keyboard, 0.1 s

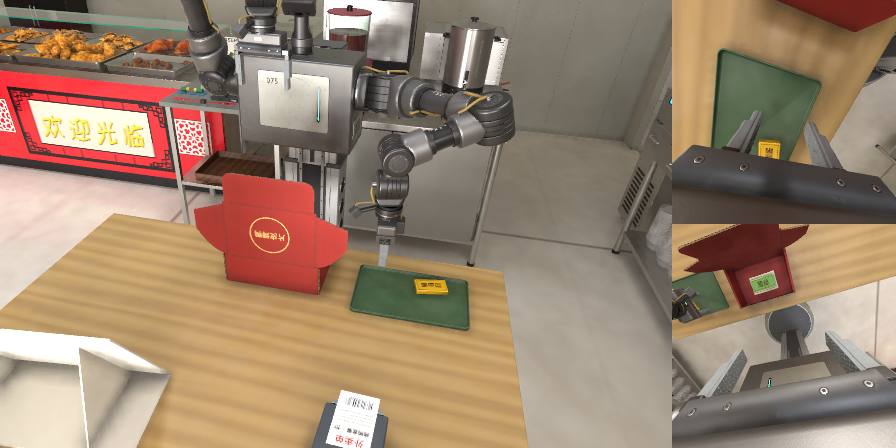R -166 347 1184, 0 100 0, -97 0 25, 110. L 151 736 1006, -1 100 0, 13 0 99, 60. Base. Camera 836, 2 54 84, 100 -4 0

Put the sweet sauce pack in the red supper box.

L> d25 f6 s4 q2
